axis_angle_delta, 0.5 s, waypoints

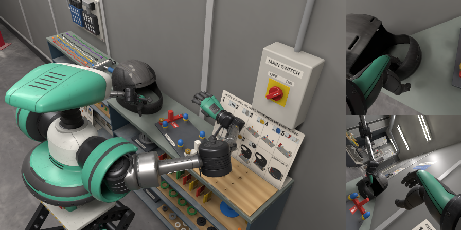R 602 -102 277, 39 78 -49, -22 60 77, 50, tips 15 14 125, 21 79 125, 4 79 126, -12 80 122, -28 82 109. L 614 304 32, 7 4 -100, -88 -47 -8, 44, tips 15 -17 124, 21 -76 125, 4 -76 126, -12 -77 122, -28 -79 109. Base. Camera -293 -746 1095, 58 52 -62, 67 -75 0

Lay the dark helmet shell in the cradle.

right position: 0.0 0.0 0.0; gripper: 5.0; thumb: 0.0 0.0 0.0; index: 0.0 -0.1 0.0; middle: 0.0 0.0 0.0; ring: 0.0 0.0 0.0; little: 0.0 0.0 0.0
left position: 0.0 0.0 -0.1; rotation: 0.09 -0.93 0.36 0.2; gripper: 3.3; thumb: 0.0 -0.5 0.0; index: 0.0 0.4 0.0; middle: 0.0 0.7 -0.1; ring: 0.0 0.6 0.0; little: 0.0 0.6 0.0
